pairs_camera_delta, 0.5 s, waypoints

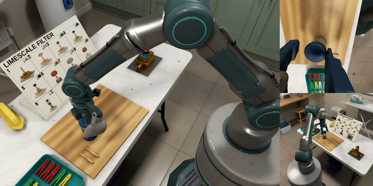R -189 129 902, 1 65 76, 68 55 -49, 74. Base. Camera 876, 0 -65 -76

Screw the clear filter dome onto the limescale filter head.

position x=+0 y=+3 z=+4 grip=-23 | base forward=+0 left=+0 turn_left=+0.0
